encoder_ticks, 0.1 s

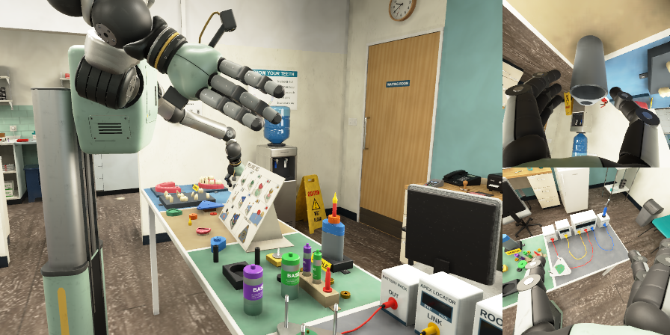R joints 159 16 90 130 76 4 -151, 371 -569 507, 82 -7 -57, -2 -100 9, 126, tips 0 -76 145, 23 102 129, 0 74 147, -23 102 129. L joints 29 75 -48 72 -52 -32 56, 460 736 110, 16 47 -87, -95 32 0, 76, tips 0 47 145, 23 -47 147, 0 -47 147, -23 -47 147. Torso joints 926. Base. Camera 289 -1080 525, 13 98 -17, 99 -13 0
3853,2233,3078,3528,2916,2089,331,126,0,-76,145,23,102,129,0,74,147,-23,102,129,2380,2902,1497,2864,1458,1681,2684,76,0,47,145,23,-47,147,0,-47,147,-23,-47,147,926,0,0,2048

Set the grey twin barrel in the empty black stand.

3853,2233,3077,3528,2916,2089,331,126,0,-75,145,23,102,129,0,74,147,-23,102,129,2371,2886,1489,2845,1486,1681,2670,71,0,46,145,23,-42,147,0,-42,147,-23,-42,147,926,0,0,2048
